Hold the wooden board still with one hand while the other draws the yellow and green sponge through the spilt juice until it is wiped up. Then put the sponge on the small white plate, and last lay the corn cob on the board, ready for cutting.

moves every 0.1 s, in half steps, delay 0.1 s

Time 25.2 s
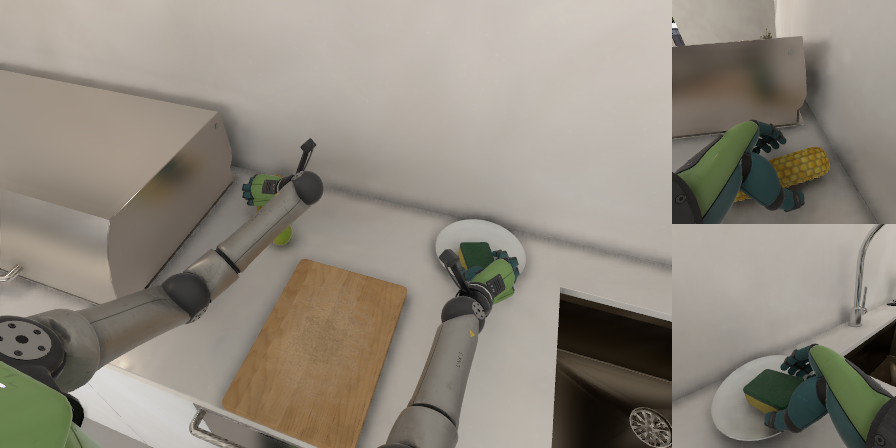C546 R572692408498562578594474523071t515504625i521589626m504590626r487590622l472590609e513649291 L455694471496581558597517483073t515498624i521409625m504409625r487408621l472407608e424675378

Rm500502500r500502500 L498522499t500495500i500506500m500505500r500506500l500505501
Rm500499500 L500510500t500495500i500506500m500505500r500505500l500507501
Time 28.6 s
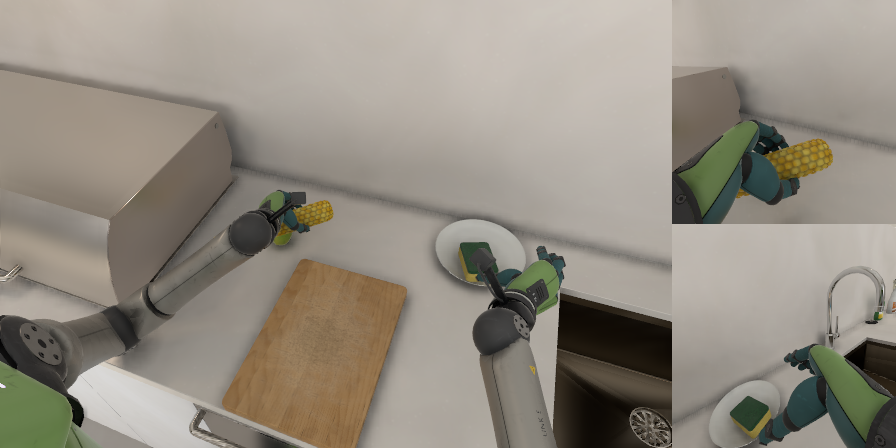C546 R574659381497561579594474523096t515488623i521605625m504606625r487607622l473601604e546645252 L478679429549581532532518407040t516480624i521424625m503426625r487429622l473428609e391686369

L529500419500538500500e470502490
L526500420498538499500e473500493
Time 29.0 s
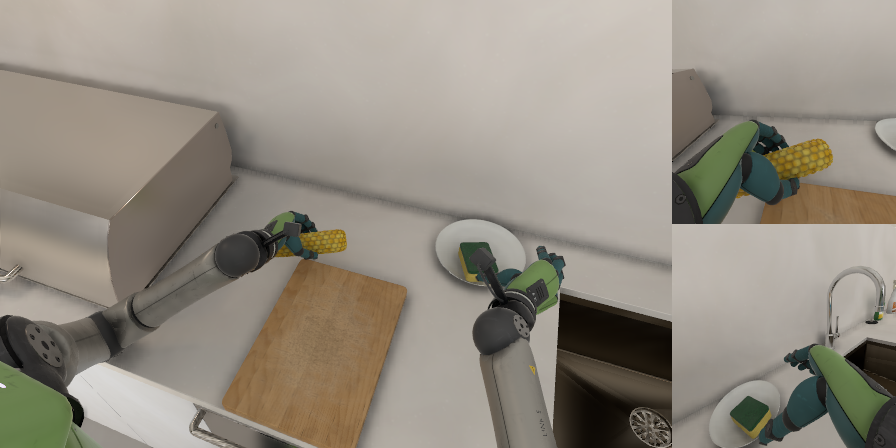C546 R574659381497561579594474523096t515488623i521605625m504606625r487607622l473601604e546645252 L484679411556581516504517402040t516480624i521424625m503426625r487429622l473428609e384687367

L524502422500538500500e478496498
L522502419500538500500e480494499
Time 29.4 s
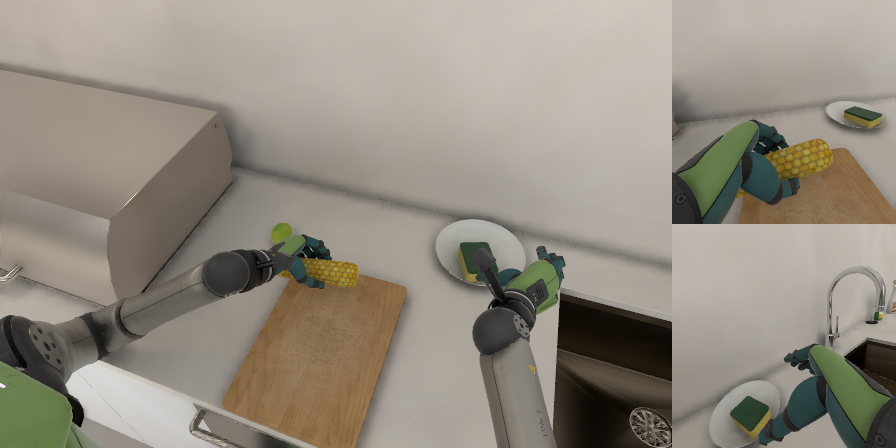C546 R574659381497561579594474523096t515488623i521605625m504606625r487607622l473601604e546645252 L489680392558581501477517404040t516480624i521424625m503426625r487429622l473428609e379686366

L522508421498538499500
L520514429498534499500
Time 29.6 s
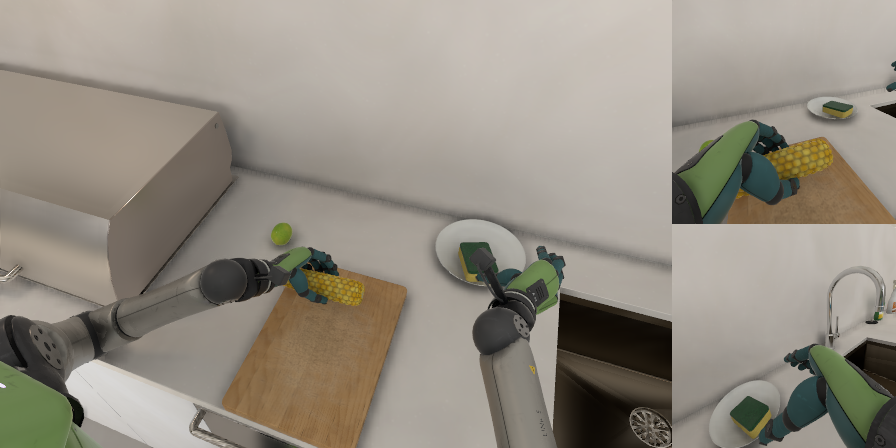C546 R574659381497561579594474523096t515488623i521605625m504606625r487607622l473601604e546645252 L492681383558581492463517409040t516480624i521424625m503426625r487429622l473428609e378686366

L515520444500526500500
L511528460500520500500
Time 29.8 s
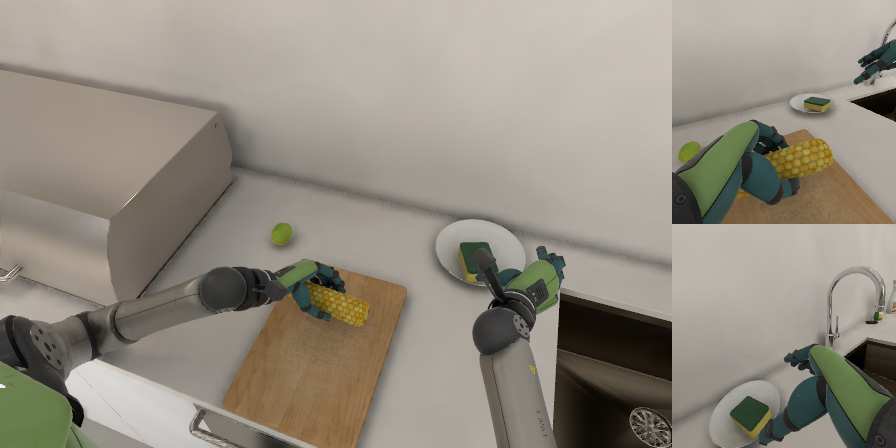C546 R574659381498561579594474523096t515488623i521605625m504606625r487607622l473601604e546645252 L494682376557581485453517414040t516480624i521424625m503426625r487429622l473428609e377685366

L507536473500514500500
L504538485500508500500
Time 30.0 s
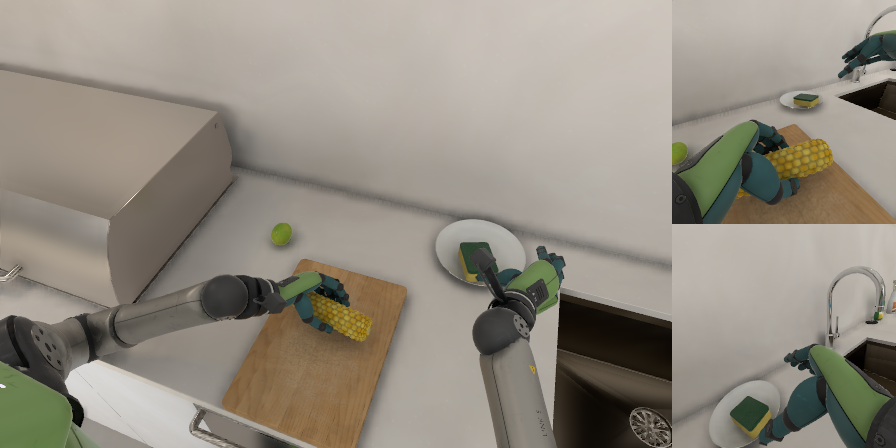C546 R574659381497561579594474523096t515488623i521605625m504606625r487607622l473601604e545645252 L495686372555581481447517417040t516480624i521424625m503426625r487429622l473428609e376686365

L503536490500504500500
L501528496
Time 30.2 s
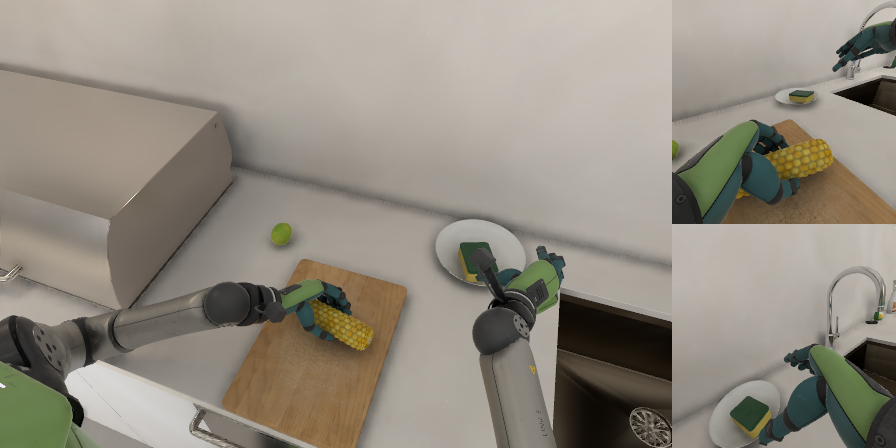C546 R574659381497561579594474523096t515488623i521605625m504606625r487607622l473601604e545645252 L495690370555581480445517418040t516480624i521424625m503426625r487429622l473428609e375686363

L500514500
hold
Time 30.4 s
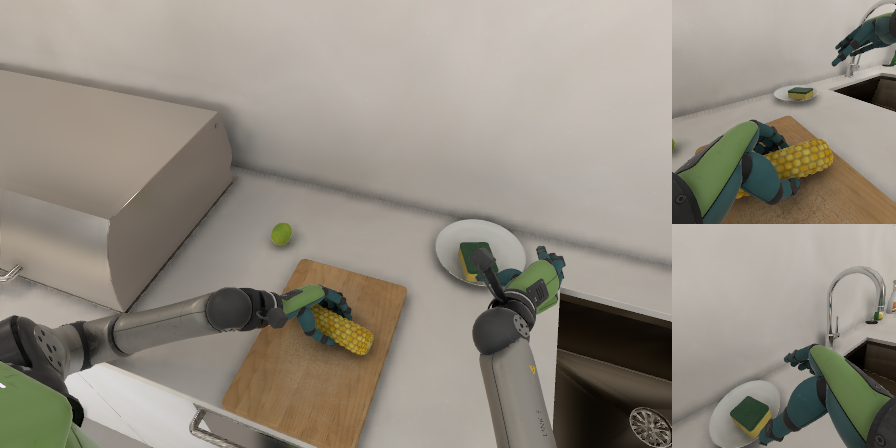C546 R574659381497561579594474523096t515488623i521605625m504606625r487607622l473601604e545645252 L495693370555581480445517418040t516480624i521424625m503426625r487429622l473428609e374687362

Lt498479495i499510499m501509498r500504499l501501500
hold
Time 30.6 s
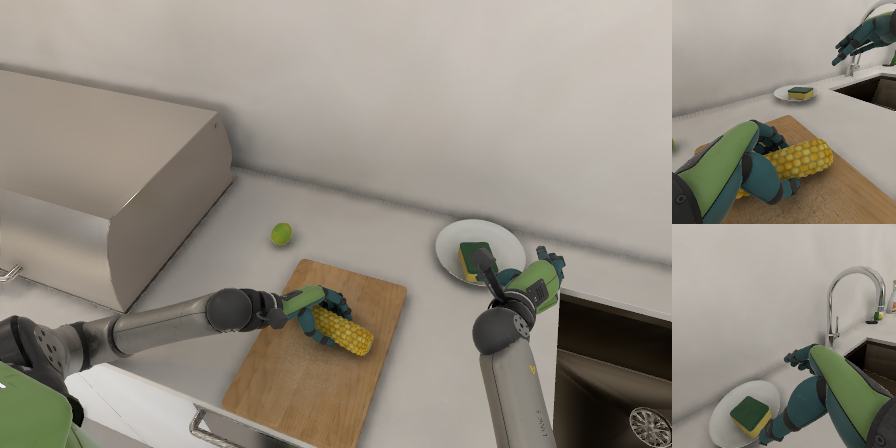C546 R574659381497561579594474523096t515488623i521605625m504606625r487607622l473601604e546645252 L495693370555581480445517418040t516480624i521424625m503426625r487429622l473428609e374687361

hold
hold
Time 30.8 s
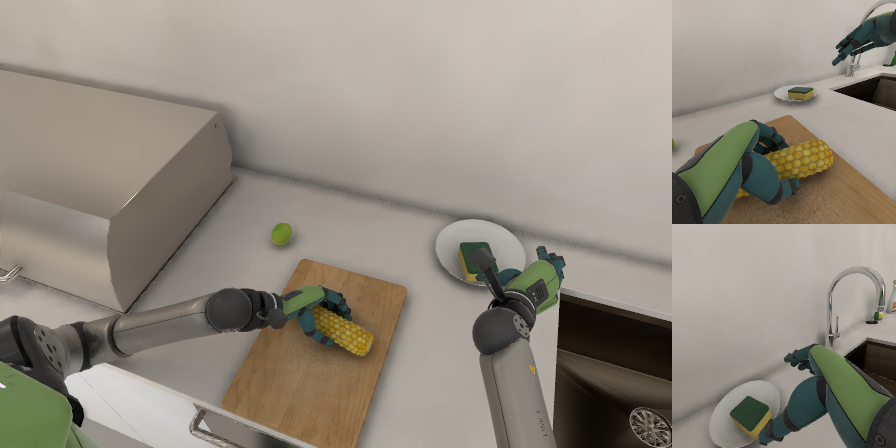C546 R574659381497561579594474523096t515488623i521605625m504606625r487607622l473601604e546645252 L495693370555581480445517418040t515480624i521424625m504426625r487429622l473428609e374687361

hold
hold
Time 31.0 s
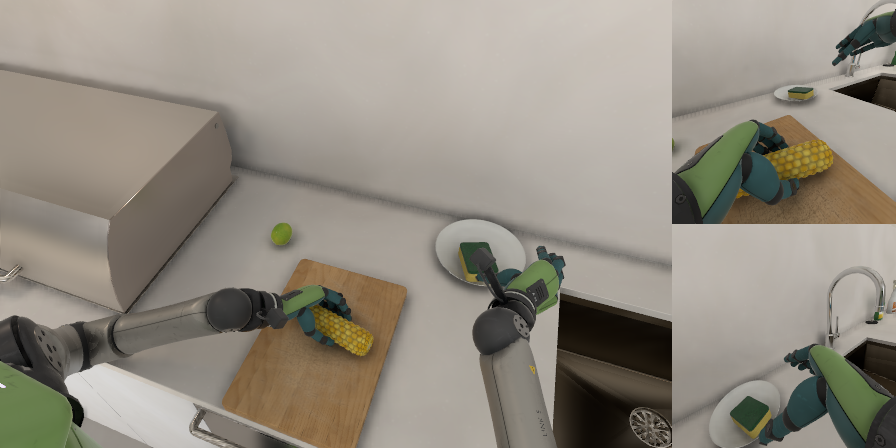C546 R574659381497561579594474523096t515488623i521605625m504606625r487607622l473601604e546645252 L495693370555581480445517418040t515481624i521424625m504426625r487429622l473428609e374687361

hold
hold
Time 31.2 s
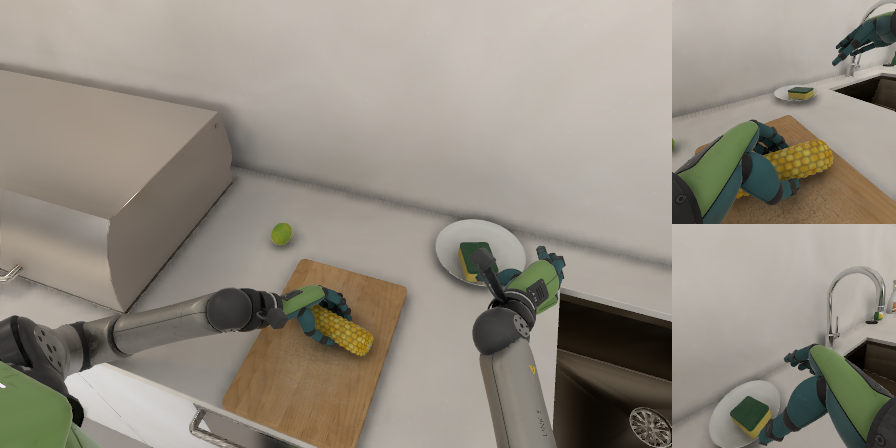C546 R574659381497561579594474523096t515488623i521605625m504606625r487607622l473601604e546645252 L495693370555581480445517418040t515481624i521424625m504426625r487429622l473428609e374687361

hold
hold
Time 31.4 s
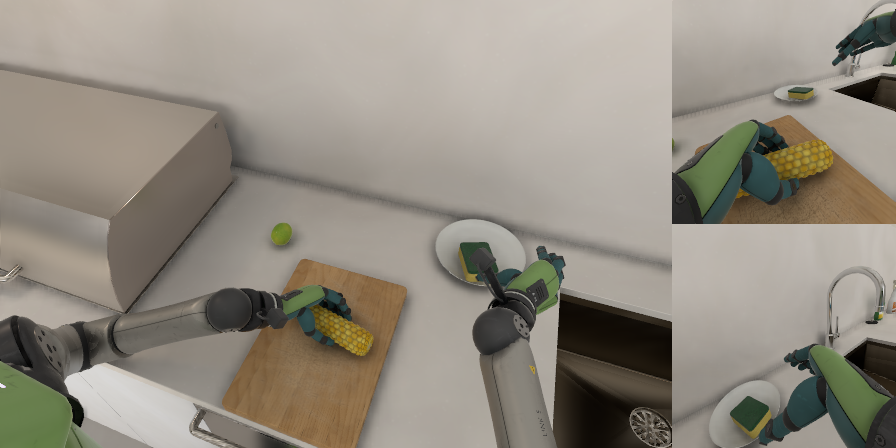C546 R574659381497561579594474523096t515488623i521605625m504606625r487607622l473601604e546645252 L495693370555581480445517418040t515481624i521424625m504426625r487429622l473428609e374687361

hold
hold
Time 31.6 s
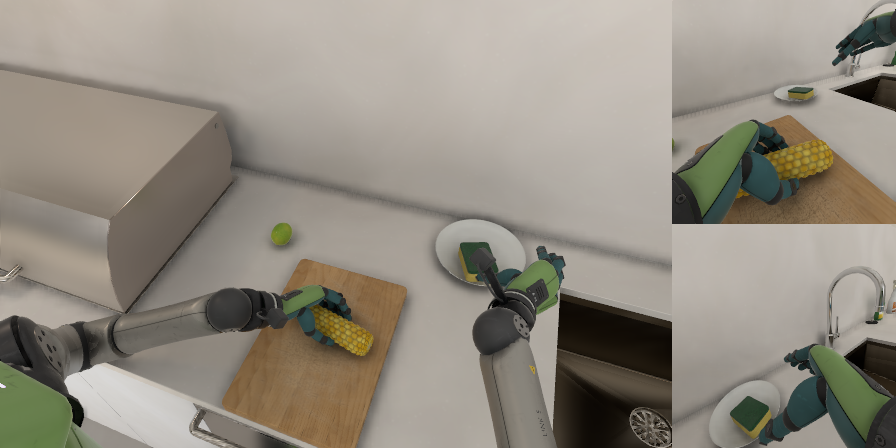C546 R574659381497561579594474523096t515488623i521605625m504606625r487607622l473601604e546645252 L495693370555581480445517418040t515481624i521424625m504426625r487429622l473428609e374687361

Lt500478495m501508498l499500500
hold
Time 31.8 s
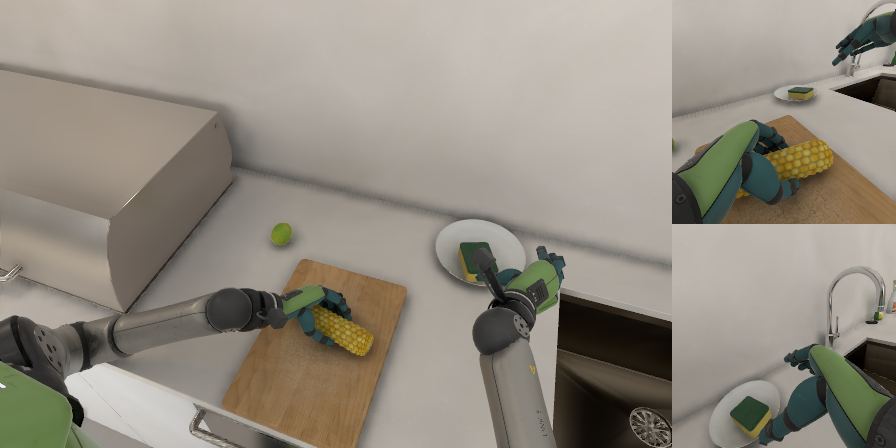C546 R574659381497561579594474523096t515488623i521605625m504606625r487607622l473601604e546645252 L495693370555581480445517418040t515481624i521424625m504426625r487429622l473428609e374687361

hold
hold
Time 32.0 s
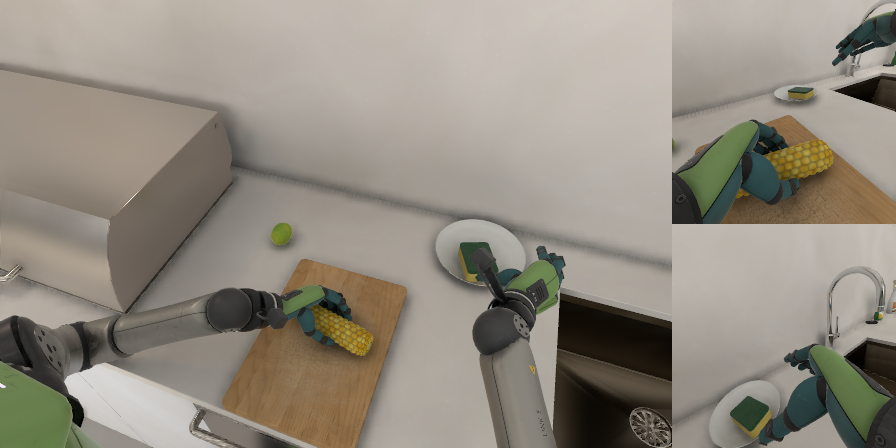C546 R574659381497561579594474523096t515488623i521605625m504606625r487607622l473601604e546645252 L495693370555581480445517418040t515481624i521424625m504426625r487429622l473428609e374687361

hold
Ll501501500
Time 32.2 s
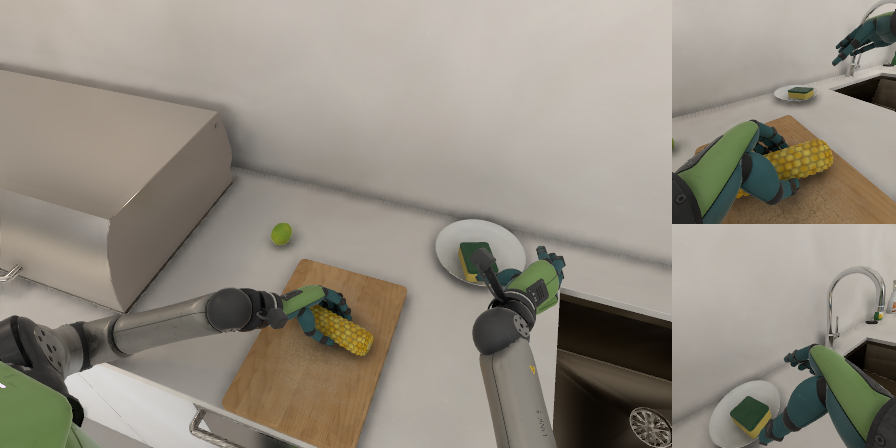C546 R574659381497561579594474523096t515488623i521605625m504606625r487607622l473601604e546645252 L495693370555581480445517418040t515481624i521424625m504426625r487429622l472428609e374687361

hold
hold
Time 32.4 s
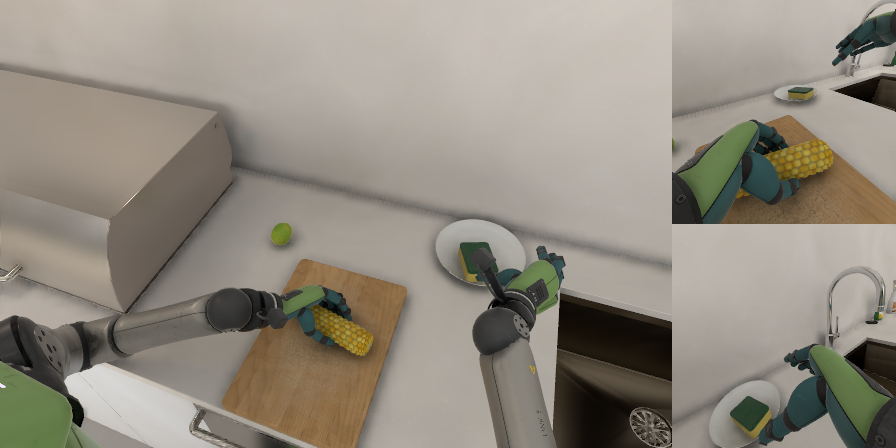C546 R574659381497561579594474523096t515488623i521605625m504606625r487607622l473601604e546645252 L495693370555581480445517418040t515481625i521424625m504426625r487429622l473428609e374687361

hold
hold
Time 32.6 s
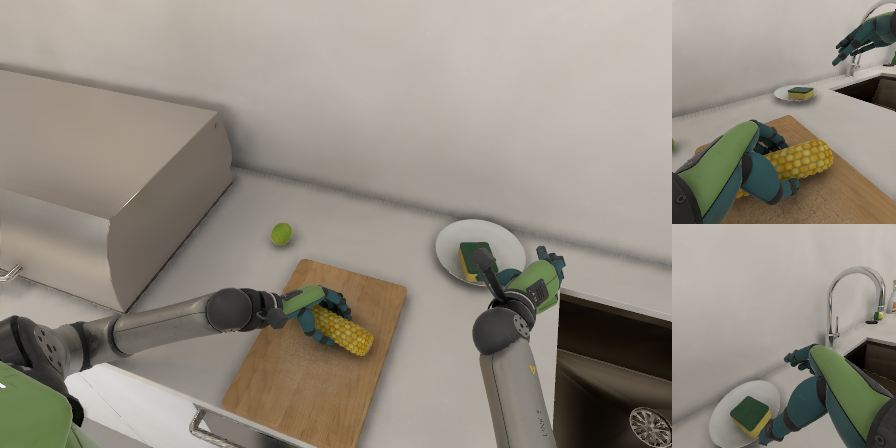C546 R574659381497561579594474523096t515488623i521605625m504606625r487607622l473601604e546645252 L495693370555581480445517418040t515481625i521424625m504426625r487429622l473428609e374687361

hold
hold
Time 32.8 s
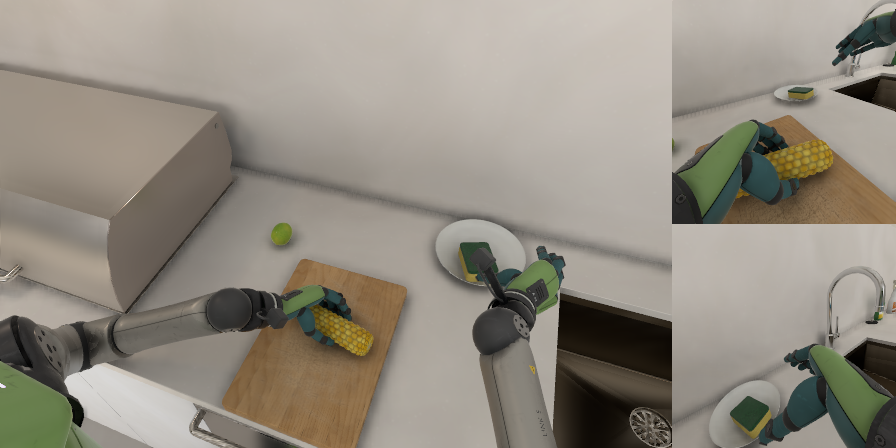C546 R574659381497561579594474523096t515488623i521605625m504606625r487607622l473601604e546645252 L495693370555581480445517418040t515481625i521424625m504426625r487429622l473428609e374687361

hold
hold
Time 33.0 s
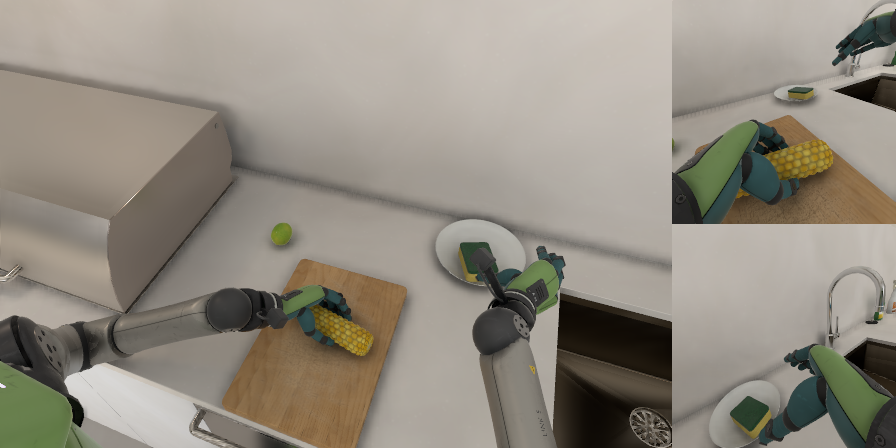C546 R574659381497561579594474523096t515488623i521605625m504606625r487607622l473601604e546645252 L495693370555581480445517418040t515481625i521424625m504426625r487429622l473428609e374687361

hold
hold
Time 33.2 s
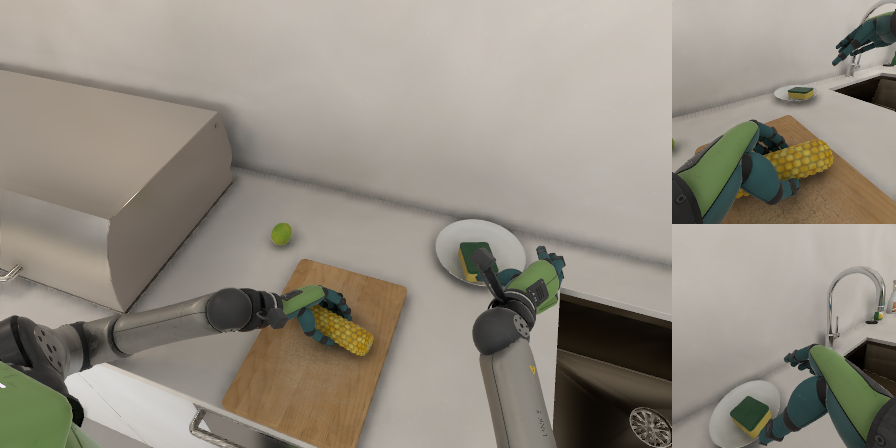C546 R574659381497561579594474523096t515488623i521605625m504606625r487607622l473601604e546645252 L495693370555581480445517418040t515481625i521424625m504426625r487429622l473428609e374687361

hold
hold
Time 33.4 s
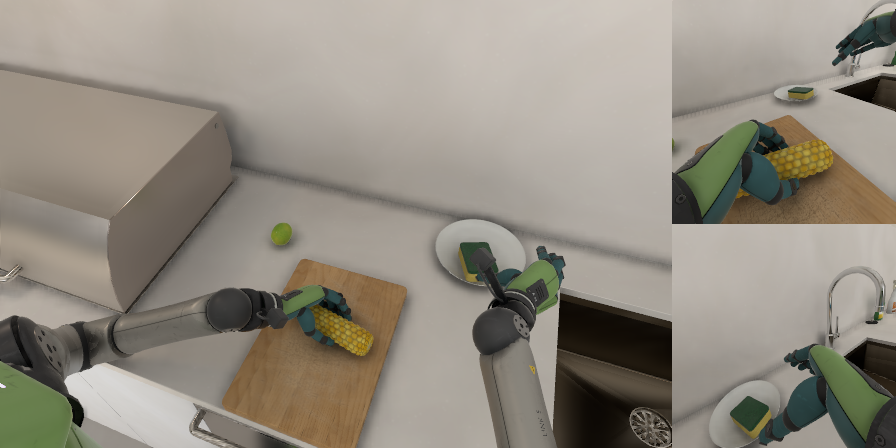C546 R574659381497561579594474523096t515488623i521605625m504606625r487607622l473601604e546645252 L495693370555581480445517418040t515481625i521424625m504426625r487429622l473428609e374687361

hold
hold
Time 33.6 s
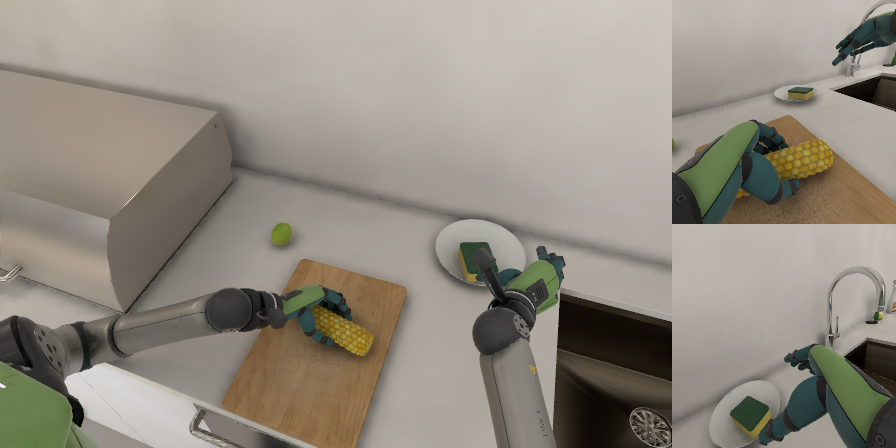C546 R574659381497561579594474523096t515488623i521605625m504606625r487607622l473601604e546645252 L495693370555581480445517418040t515481625i521424625m504426625r487429622l473428609e374687361

hold
hold
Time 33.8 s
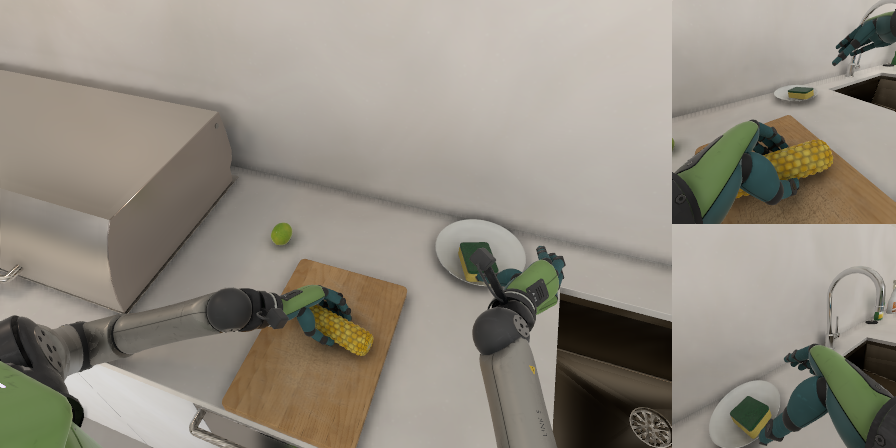C546 R574659381497561579594474523096t515488623i521605625m504606625r487607622l473601604e546645252 L495693370555581480445517418040t515481625i521424625m504426625r487429622l473428609e374687361

hold
hold
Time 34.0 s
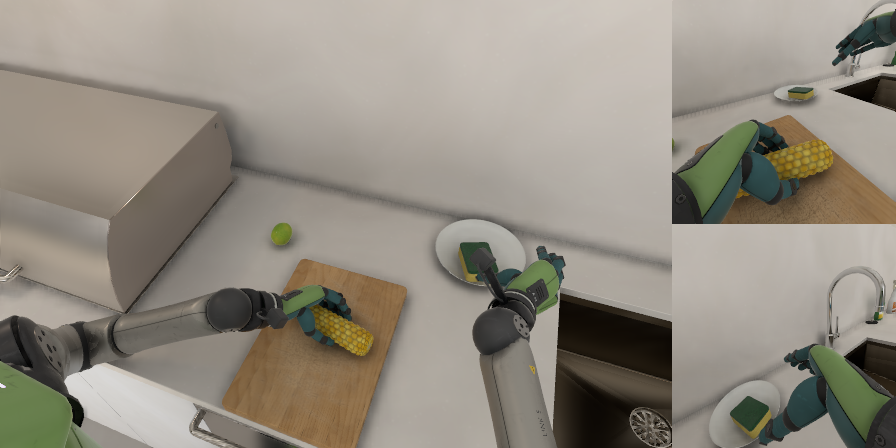C546 R574659381497561579594474523096t515488623i521605625m504606625r487607622l473601604e546645252 L495693370555581480445517418040t515481625i521424625m504426625r487429622l473428609e374687361

hold
hold
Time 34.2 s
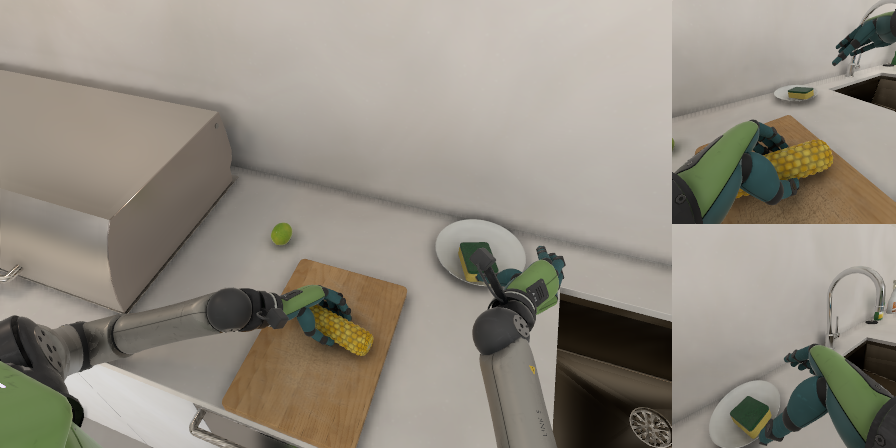C546 R574659381497561579594474523096t515488623i521605625m504606625r487607622l473601604e546645252 L495693370555581480445517418040t515481625i521424625m504426625r487429622l473428609e374687361

hold
hold
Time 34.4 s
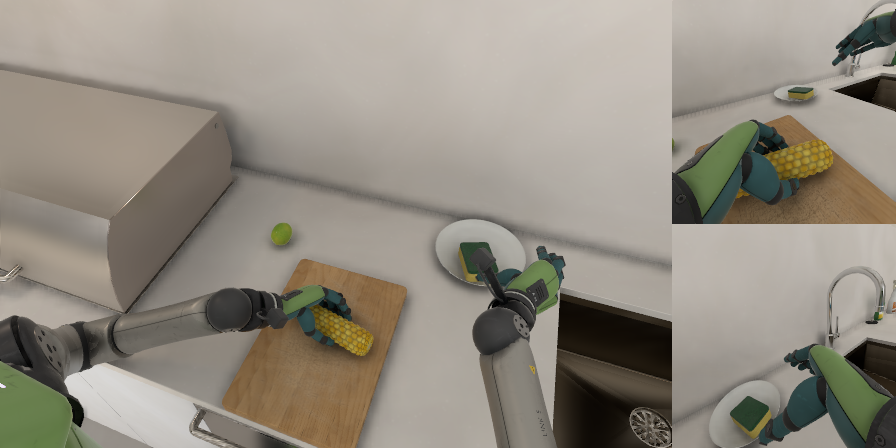C546 R574659381497561579594474523096t515488623i521605625m504606625r487607622l473601604e546645252 L495693370555581480445517418040t515481625i521424625m504426625r487429622l473428609e374687361

hold
hold
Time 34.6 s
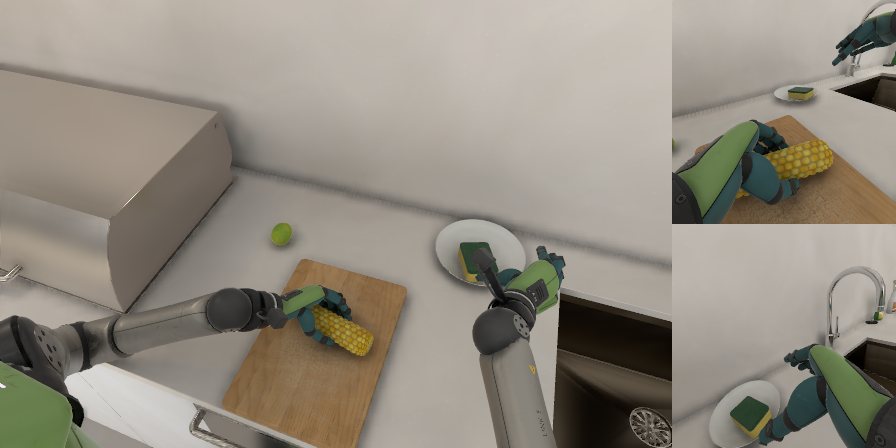C546 R574659381497561579594474523096t515488623i521605625m504606625r487607622l473601604e546645252 L495693370555581480445517418040t515481625i521424625m504426625r487429622l473428609e374687361

hold
hold
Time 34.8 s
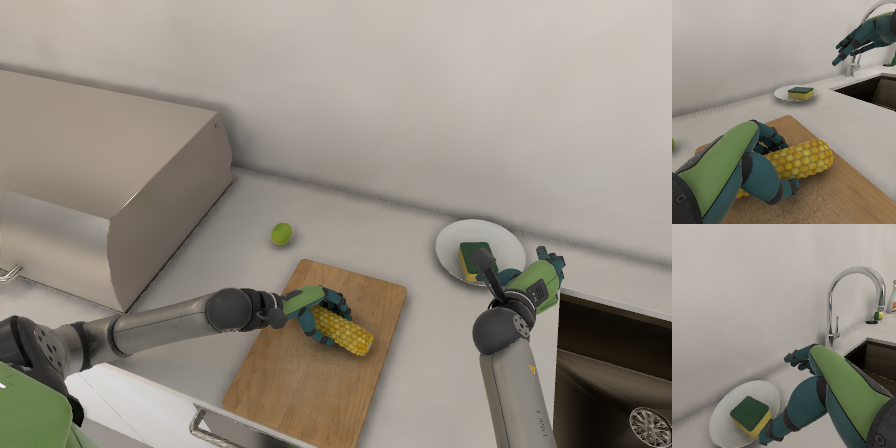C546 R574659381497561579594474523096t515488623i521605625m504606625r487607622l473601604e546645252 L495693370555581480445517418040t515481625i521424625m504426625r487429622l473428609e374687361

hold
hold
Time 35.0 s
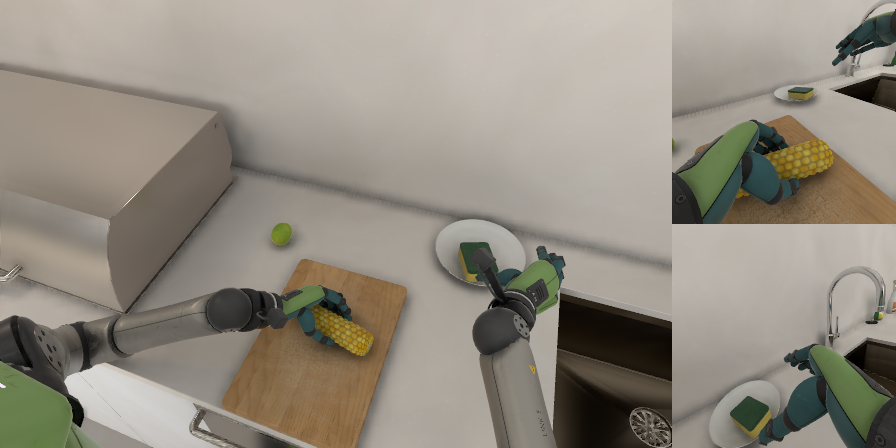C546 R574659381497561579594474523096t515488623i521605625m504606625r487607622l473601604e546645252 L495693370555581480445517418040t515481625i521424625m504426625r487429622l473428609e374687361

hold
hold
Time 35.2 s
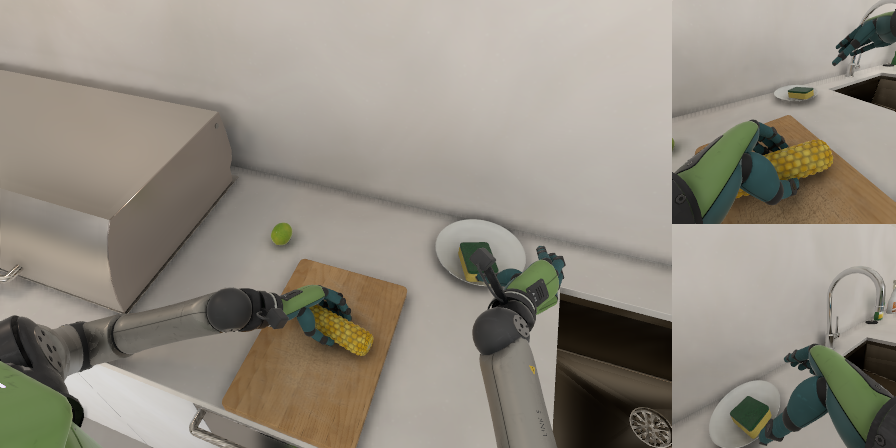C546 R574659381497561579594474523096t515488623i521605625m504606625r487607622l473601604e546645252 L495693370555581480445517418040t515481625i521424625m504426625r487429622l473428609e374687361

hold
hold
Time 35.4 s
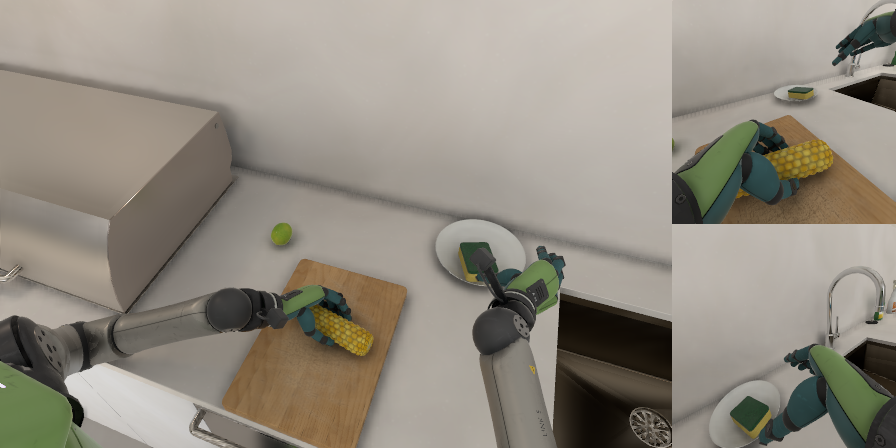C546 R574659381497561579594474523096t515488623i521605625m504606625r487607622l473601604e546645252 L495693370555581480445517418040t515481625i521424625m504426625r487429622l473428609e374687361

hold
hold
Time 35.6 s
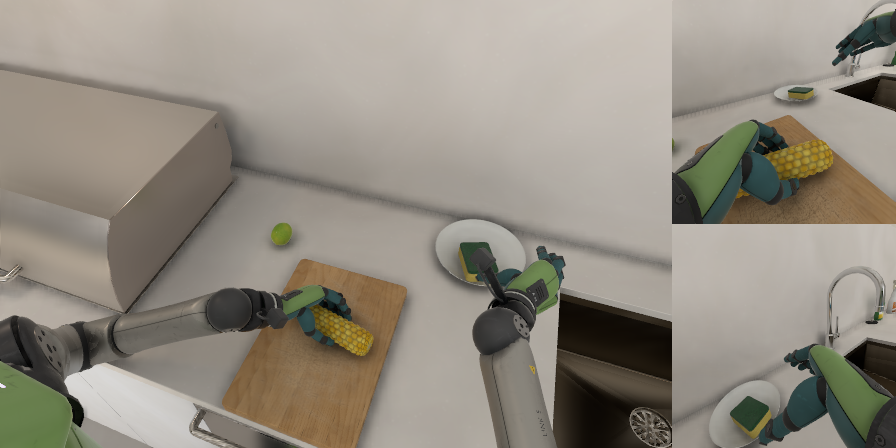C546 R574659381497561579594474523096t515488623i521605625m504606625r487607622l473601604e546645252 L495693370555581480445517418040t515481625i521424625m504426625r487429622l473428609e374687361

Lt501478495i501509499m500508498l499500500
hold
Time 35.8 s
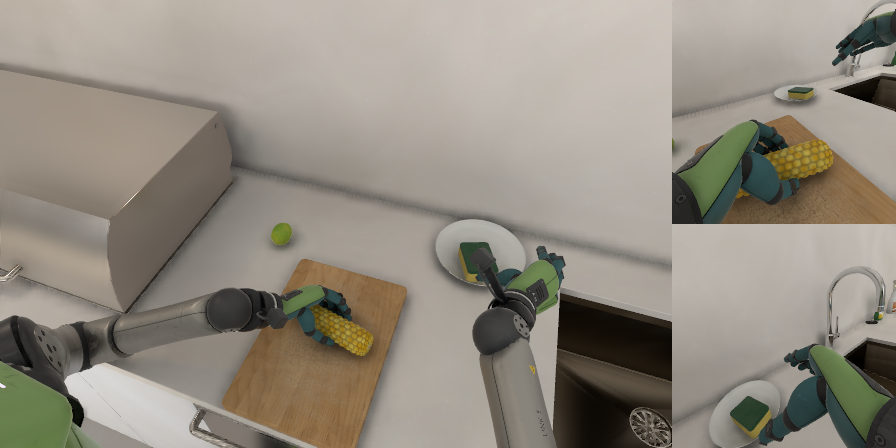C546 R574659381497561579594474523096t515488623i521605625m504606625r487607622l473601604e546645252 L495693370555581480445517418040t515481625i521424625m504426625r487429622l473428609e374687361

hold
hold
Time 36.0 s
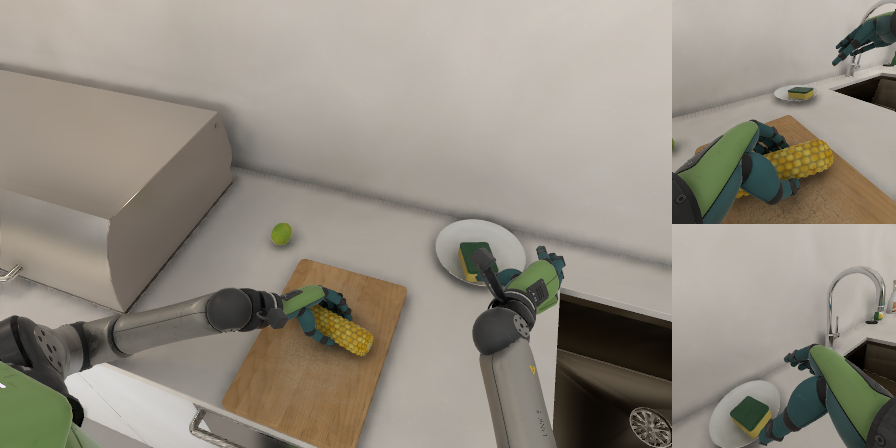C546 R574659381497561579594474523096t515488623i521605625m504606625r487607622l473601604e546645252 L495693370555581480445517418040t515481625i522424626m504426625r487429622l472428609e374687361

hold
hold
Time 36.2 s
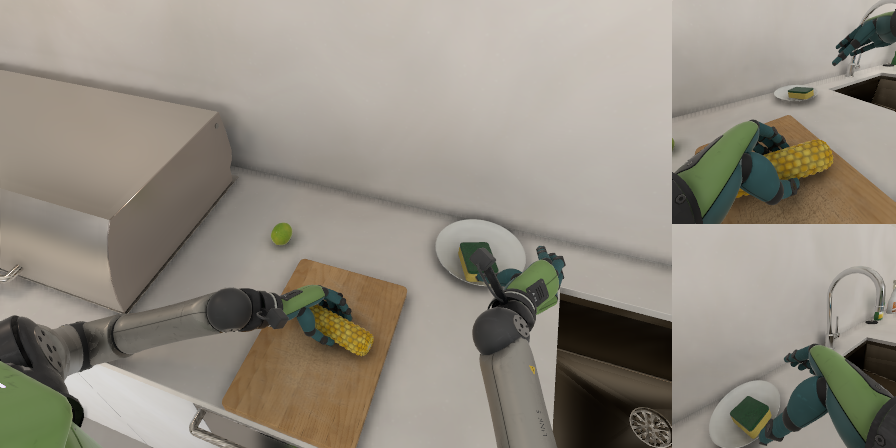C546 R574659381497561579594474523096t515488623i521605625m504606625r487607622l473601604e546645252 L495693370555581480445517418040t515481625i522424626m504426626r487429622l472428609e374687361

hold
hold
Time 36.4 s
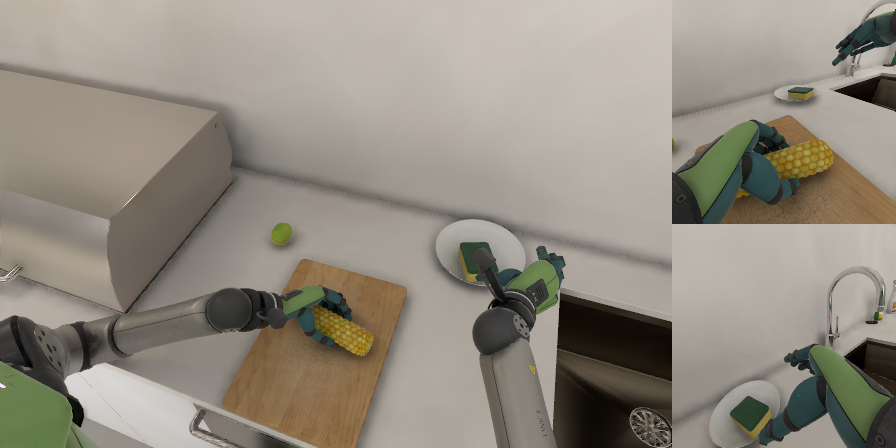C546 R574659381497561579594474523096t515488623i521605625m504606625r487607622l473601604e546645252 L495693370555581480445517418040t515481625i522424626m504426625r487429622l472428609e374687361

L500502500t500480496l500501500
Lt500491498i500504499m500503499r500501500
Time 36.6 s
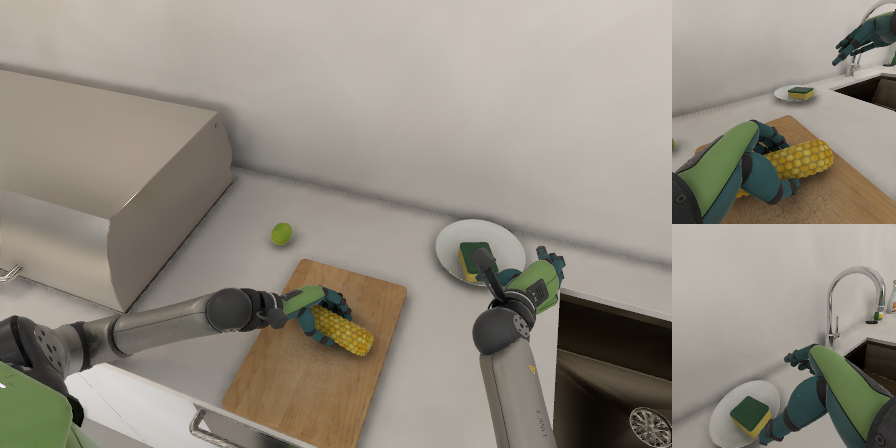C546 R574659381497561579594474523096t515488623i521605625m504606625r487607622l473601604e546645252 L495693370555581480445517418040t515481625i522424626m504426625r487429622l472428609e374687361

L500502500t500501500i500499500m500499500r500499500l500499500
hold
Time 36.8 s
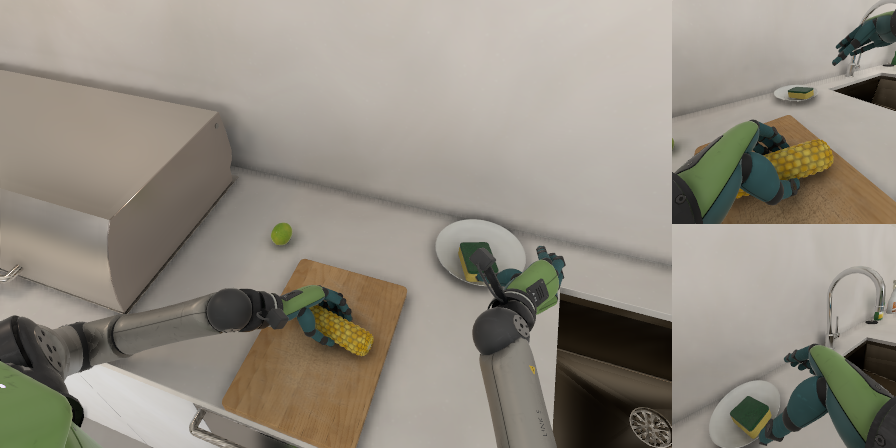C546 R574659381497561579594474523096t515488623i521605625m504606625r487607622l473601604e546645252 L495693370555581480445517418041t516481625i522424625m504426625r487429622l472428609e374687361

Lt500501500i500498500m500498500r500498500l500497500
Lt500502500i500498500m500498500r500498500l500497500
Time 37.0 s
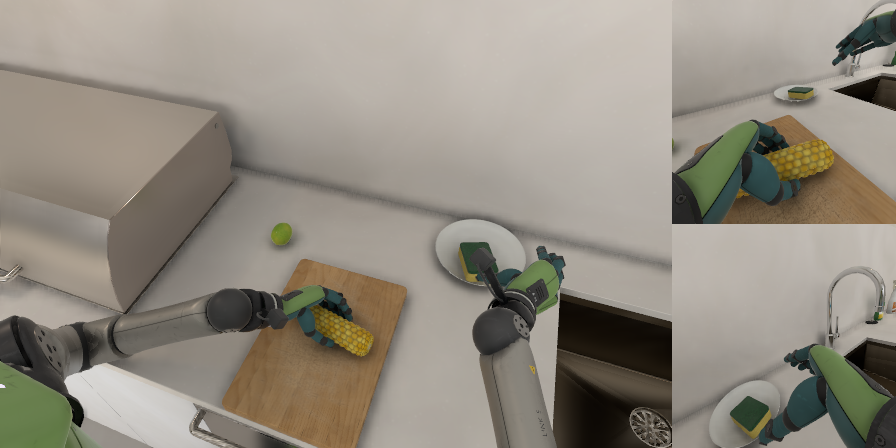C546 R574659381498561579594474523096t515488623i521605625m504606625r487607622l473601604e546645252 L495693370555581480445517418044t516483625i522423626m504425626r487428622l472427609e374687361

Lt500504500i500496500m500496500r500496500l500496500
L500496500i500497500m500497500r500494500l500494500
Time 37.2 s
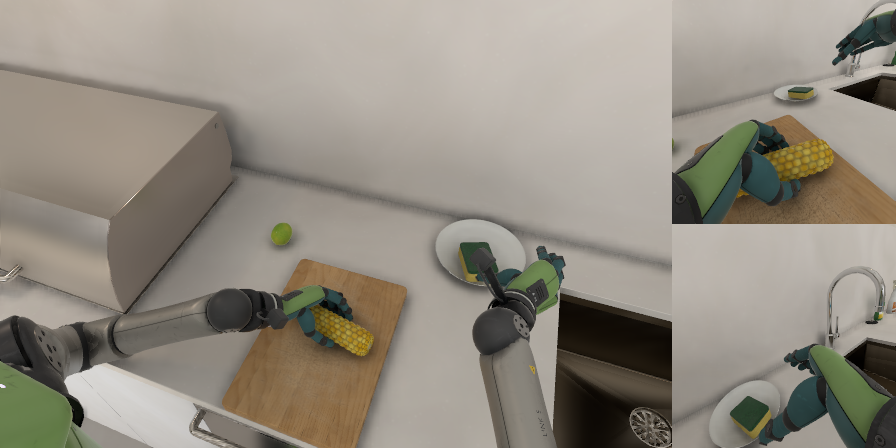C546 R574659381497561579594474523096t515488623i521605625m504606625r487607622l473601604e546645252 L495693370555581480445517418046t516484625i522421626m504423626r487427622l472425609e374687361

L498482499t500507500i500493500m500493500r500489500l501492500e502490515
L500464500t499511500i499489500m500489500r500486500l501489500e508488523
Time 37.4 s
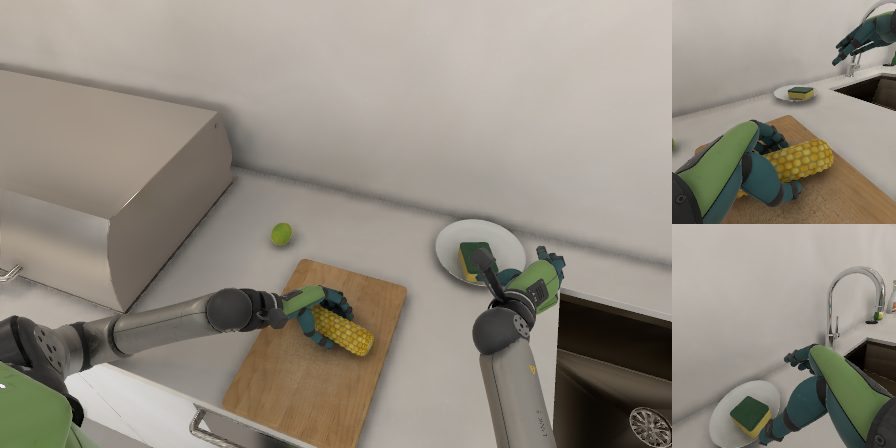C546 R574659381497561579594474523096t515488623i521605625m504606625r487607622l473601604e546645252 L495692370555581480445517418051t516486625i522419626m504421626r487422622l472421609e374687361

L505436497t499515500i499485500m500485500r500484500l500487498
L514414495500498500500t500517499i499486500m500483499r501483500l500487496
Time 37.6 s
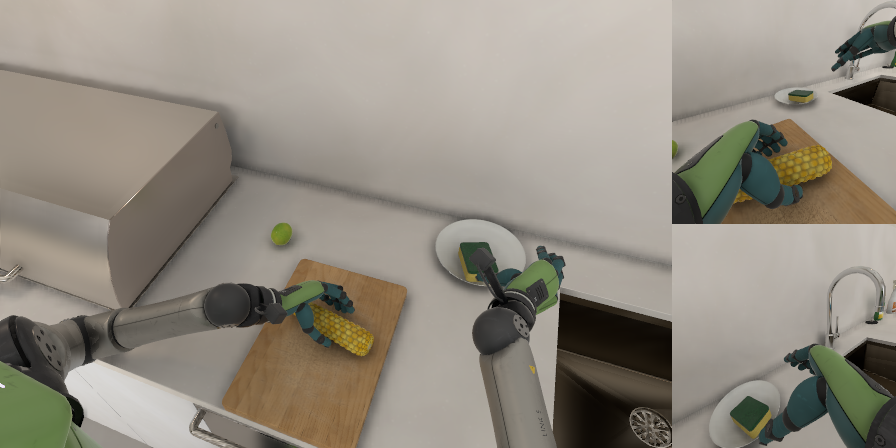C546 R574659381498561579594474523096t515488623i521605625m504606625r487607622l473601604e546645252 L495688370555581480445517418066t515493625i521411626m504413626r487413622l473413610e374686364

L532408490498492499500t500516498i500486498m500483499r501483500l500487494
L554412484498486499500
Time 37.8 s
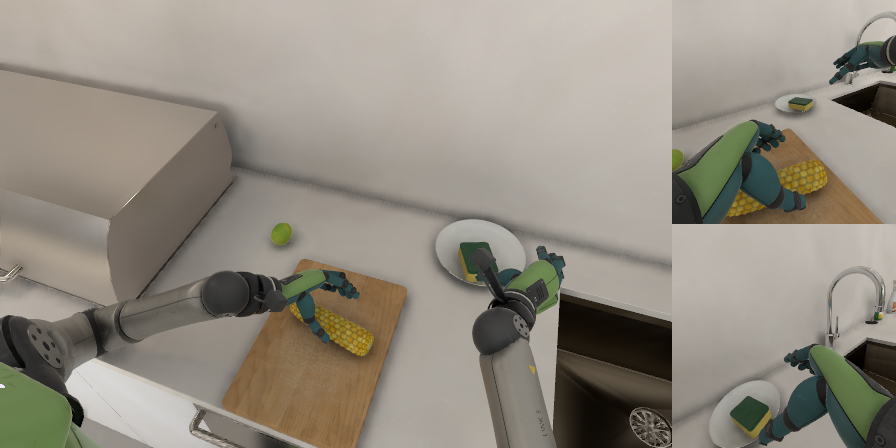C546 R574659381498561579594474523096t515488623i521605625m504606625r487607622l473601604e546645252 L497678370555581481446517417087t515504624i521401626m504402625r487401622l473406607e380685367

L566424479500484500500l499493496
L566434481500484500500l499495497
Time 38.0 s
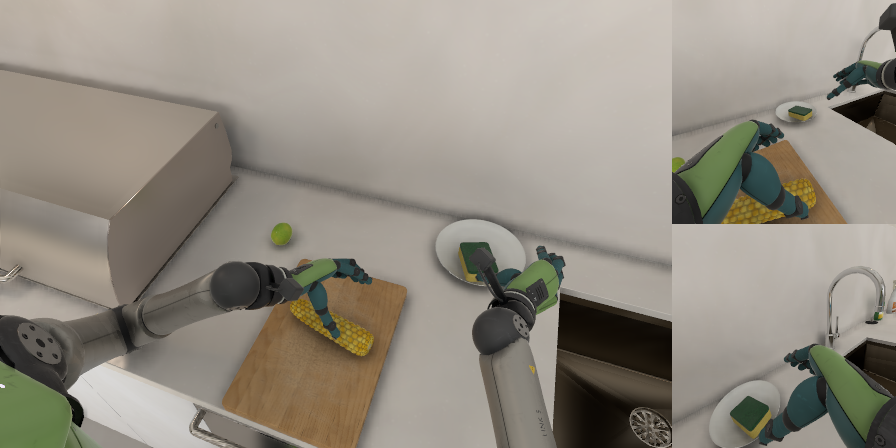C546 R574659381498561579594474523096t515488623i521605625m504606625r487607622l473601604e546645252 L504668368557581484451517414096t515511623i521395624m504394625r488394622l473400604e394686370

L550452485500486500500
L532470490500492500500
